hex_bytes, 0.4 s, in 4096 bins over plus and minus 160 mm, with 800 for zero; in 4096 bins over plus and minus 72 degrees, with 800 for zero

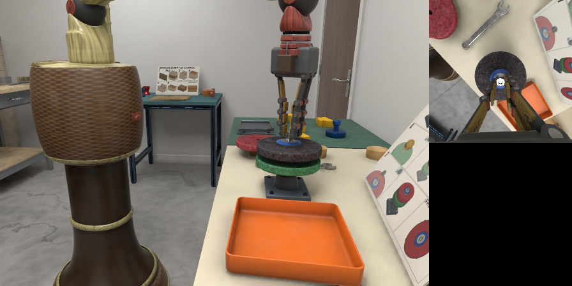R 173 165 692, 0 100 0, 76 0 -65, 18. Camera 324, 0 28 96, 100 0 0

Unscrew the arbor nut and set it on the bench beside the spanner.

8027FB8077FF8022D8EDA
